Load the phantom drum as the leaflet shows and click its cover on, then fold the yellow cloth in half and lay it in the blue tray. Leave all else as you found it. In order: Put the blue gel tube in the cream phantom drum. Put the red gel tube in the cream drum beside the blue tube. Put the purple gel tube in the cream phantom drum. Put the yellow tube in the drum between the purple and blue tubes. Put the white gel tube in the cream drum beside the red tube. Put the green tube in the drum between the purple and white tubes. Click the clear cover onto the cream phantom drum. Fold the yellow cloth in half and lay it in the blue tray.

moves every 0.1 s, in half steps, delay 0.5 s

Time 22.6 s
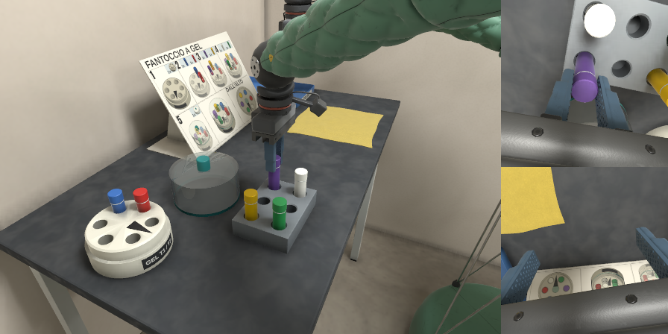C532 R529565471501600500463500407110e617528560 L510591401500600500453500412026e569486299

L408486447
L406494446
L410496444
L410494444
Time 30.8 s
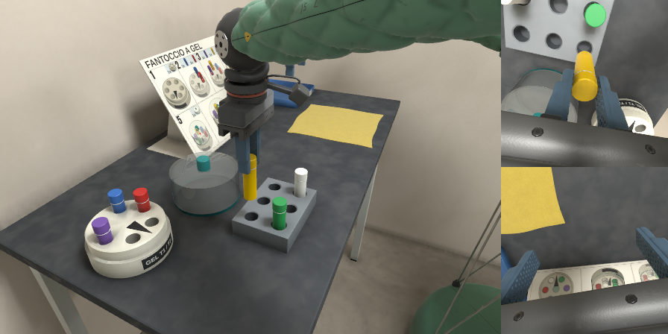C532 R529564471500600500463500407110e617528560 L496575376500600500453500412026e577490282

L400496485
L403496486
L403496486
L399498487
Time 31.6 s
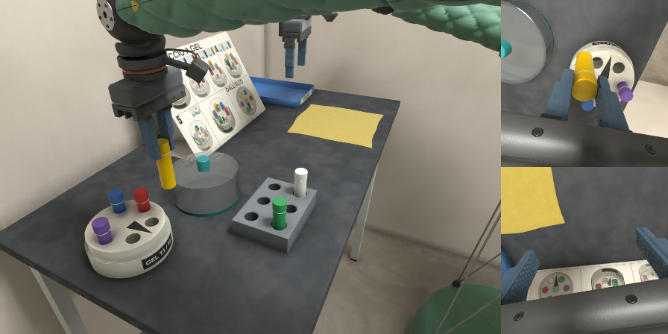C532 R529564471500600500463500407110e617527560 L455568370501600500453501412026e562494302

L459518493
L484510496
hold
hold
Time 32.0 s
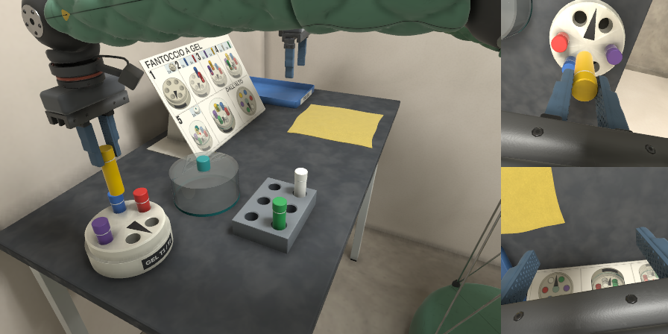C532 R529565471500600500463500407110e617527560 L435570368501600500453501412026e554500314

L502494501
hold
L502500501
L504512501
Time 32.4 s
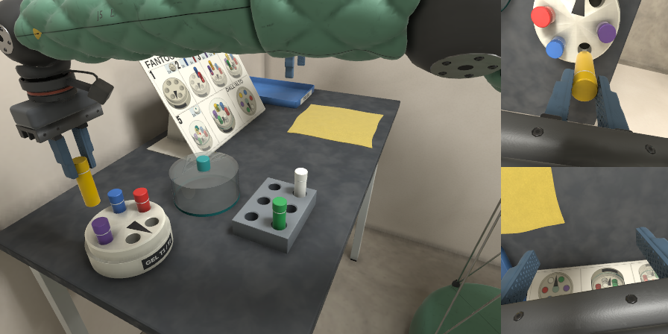C532 R529565471500600500463500407110e617527560 L427574366501600500453500412026e548506323

L502528501
L502540499
L502548499
L504542501
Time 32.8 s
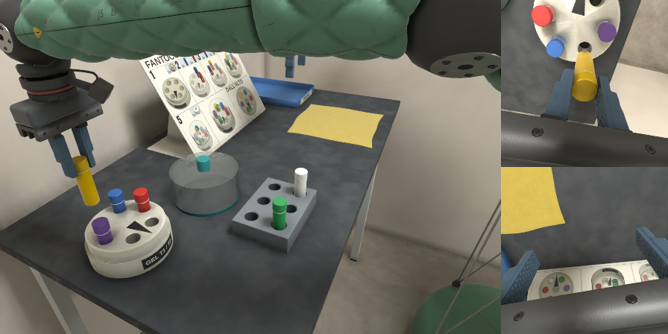C532 R529565472500600500463500407110e617527560 L427574366500600500453500412026e547507323

L504534501
L504538501
L504546501
L504546501
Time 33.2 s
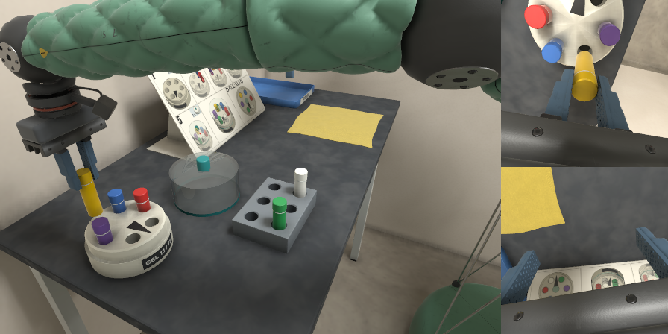C532 R529565471500600500463500407110e617527560 L426582366500600500453500412026e546510322

L502534501501500502513e481532528
L502520501e484524532
hold
L504496501
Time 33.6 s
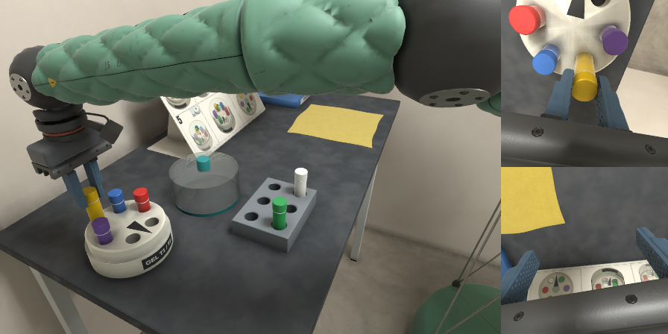C532 R529564471500600500463500407110e617527560 L427591366500600500453500412026e545513322

hold
hold
hold
hold
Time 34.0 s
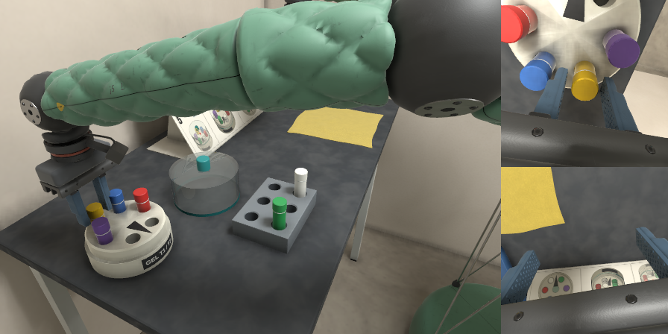C532 R529565471500600500463500407110e617527560 L426598366500600500453500412039e545515322

hold
L504474501
L507450502500500500508
L523428506
L545424512
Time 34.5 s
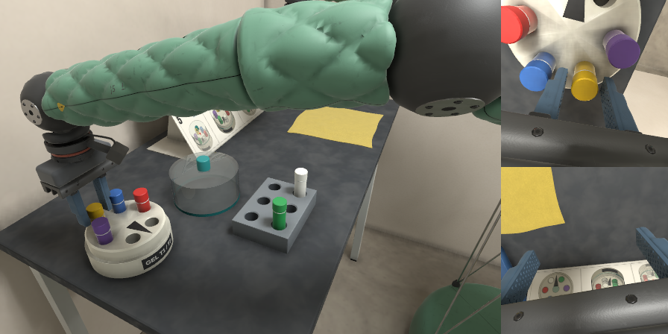C532 R529565471500600500463500407110e617527560 L426598366500600500453500412039e545515322

L574444519
L594476525
L604494529
L606496530
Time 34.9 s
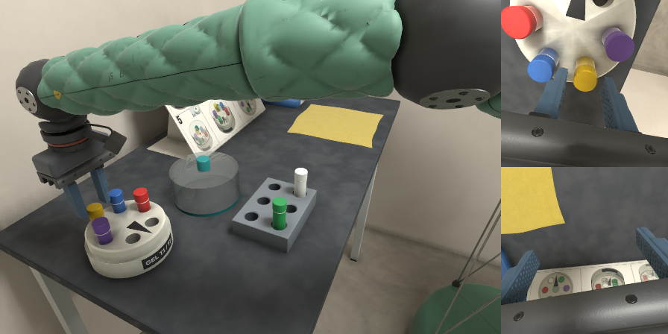C532 R529565471500600500463500407110e617527560 L427592367500600500453500412039e545513322

L607498532e526472474
L606498530
L609496532
L608496530
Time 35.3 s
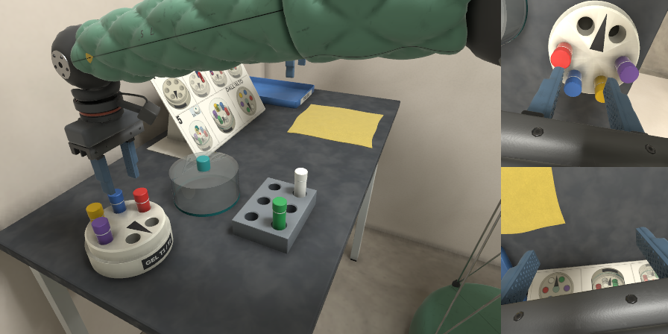C532 R529564471500600500463500407110e617527560 L446583372499600500453500412047e555500309

L606496528
L604498531
L604498531
L604496531
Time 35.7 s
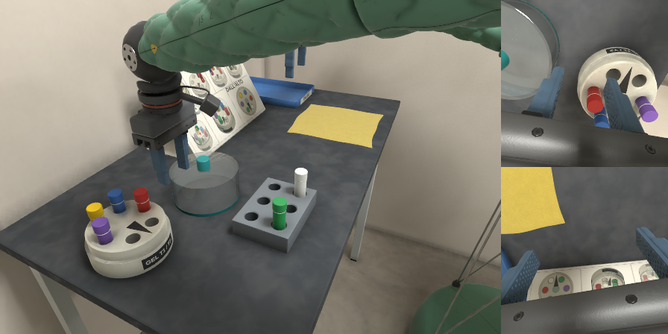C532 R529565471500600500463500407110e617528560 L468583378499600500453500412047e564492300

L608496530
L606500530
L604504531
L597508529
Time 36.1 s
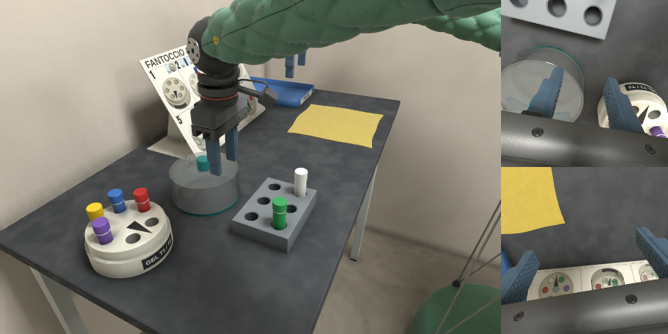C532 R529564471500600500463500407110e617528560 L488583384499600500453500412047e570488295

L575516523
L549522513
L524516506
hold
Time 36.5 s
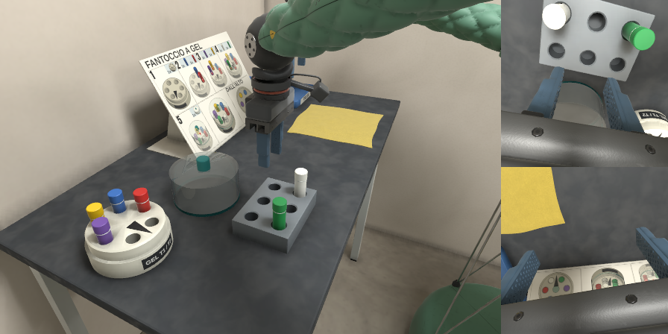C532 R529564471500600500463500407110e617528560 L510584390499600500453500412047e576484291

L502496501
hold
hold
hold
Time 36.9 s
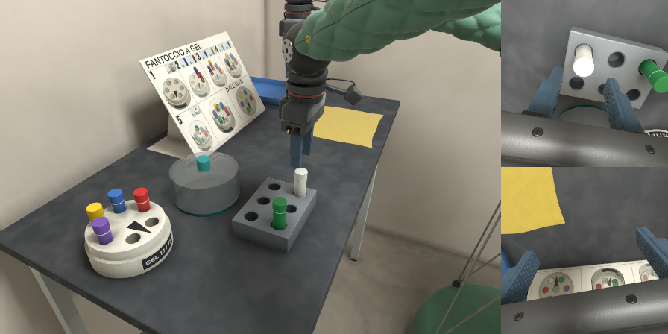C532 R529565471500600500463500407110e617528560 L524588394500600500453500412047e578481291

hold
L501498502
hold
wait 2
L504508499
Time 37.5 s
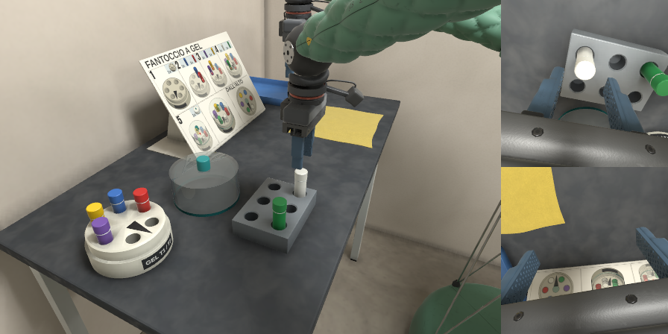C532 R529565471500600500463500407110e617528560 L524588394500600500453500412047e578481291

L504522499
L502534499
L502538501
L502536501
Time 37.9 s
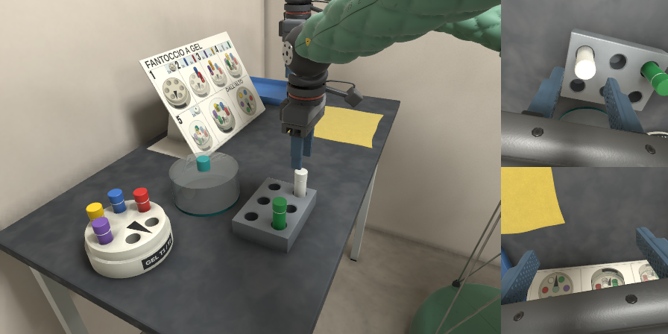C532 R529565471500600500463500407110e617528560 L524588394500600500453500412047e578481291

L502528501500500500476
L504514499
L504504499
hold
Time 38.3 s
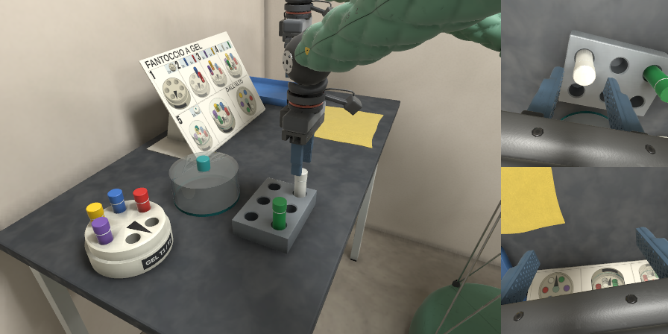C532 R529565471500600500463500407110e617528560 L524594394500600500453500412047e575483292

hold
hold
L502498501500500500496
hold
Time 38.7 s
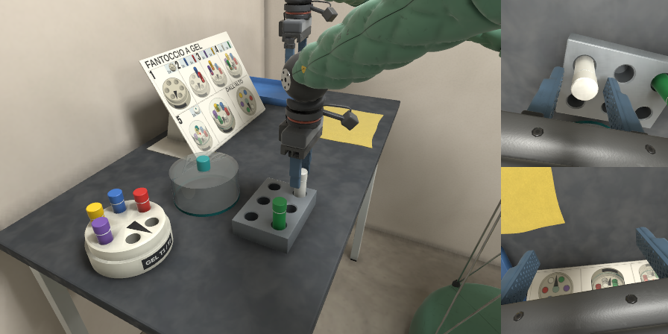C532 R529565471500600500463500407110e617528560 L524600394500600500453500412028e573485293

hold
L504476501
L504450501
L502418501
L500394500
L496388499
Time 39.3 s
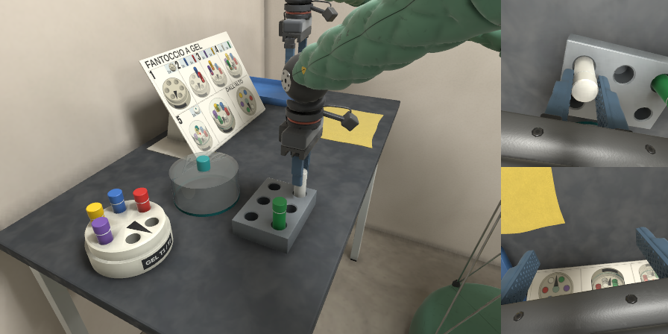C532 R529565471500600500463500407110e617528560 L524600394500600500453500412026e573485293

L482398495
L449428481
L419462469
L400486462
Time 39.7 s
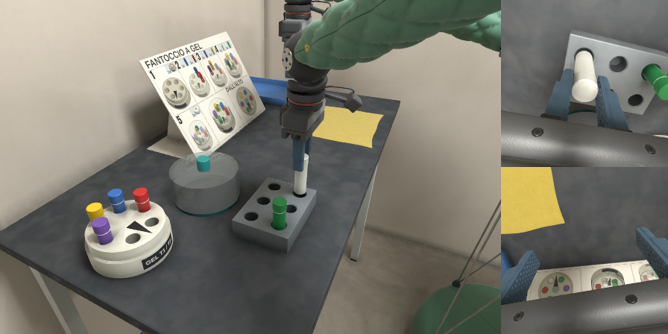C532 R529565471500600500463500407110e617528560 L523585394500600500453500412026e579480290

L398496462
L398496462
L400494464
L400494464
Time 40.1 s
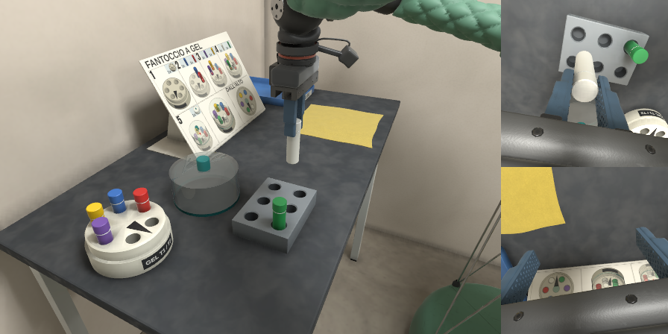C532 R529564472500600500463500407110e617528560 L516569391500600500453501412026e582478288

L400496464
L400500464
L400502462
L400504462
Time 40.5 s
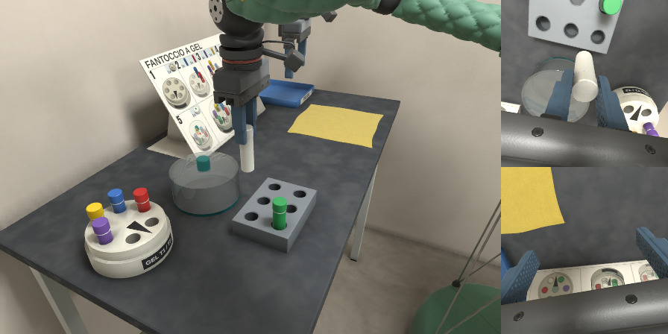C532 R528565471501600500463500407110e617528560 L493569382501600501453501412026e577482290

L407508466
L430514474
L456518483
L479512493
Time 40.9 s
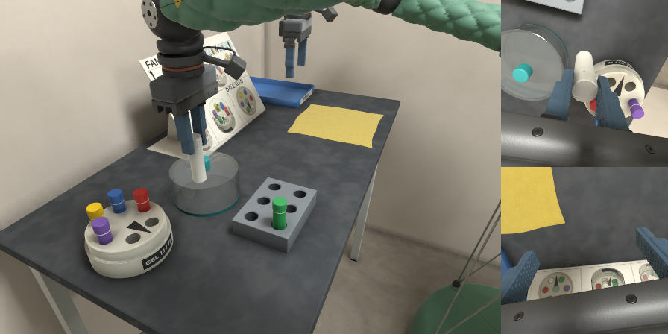C532 R529565471500600500463500407110e617528560 L468569373501600501453501412026e568489297

hold
hold
hold
L502512501
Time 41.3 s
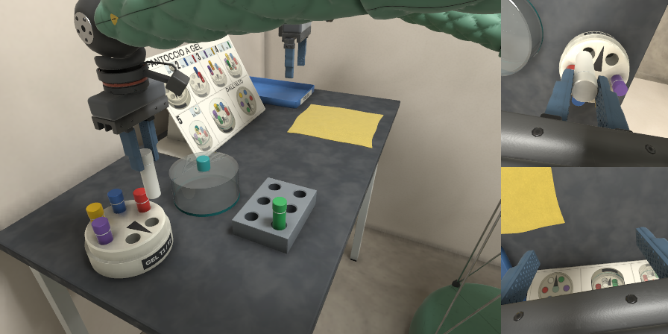C532 R529565471500600500463500407110e617528560 L452573367501600500453501412026e561494303

L502530501
L502544499
L502546499
L502542501
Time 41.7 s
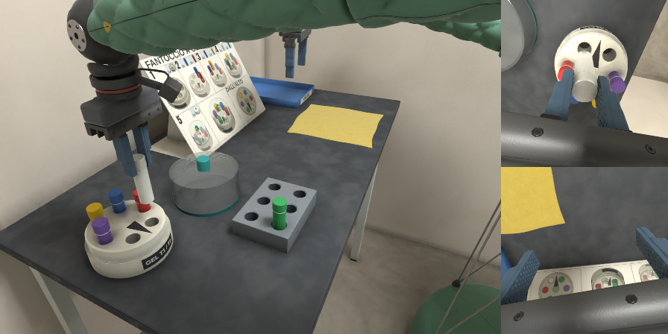C532 R529564471500600500463500407110e617527560 L451574367500600500453500412026e561495304

L504534501
L504538501
L504546501
L502546501
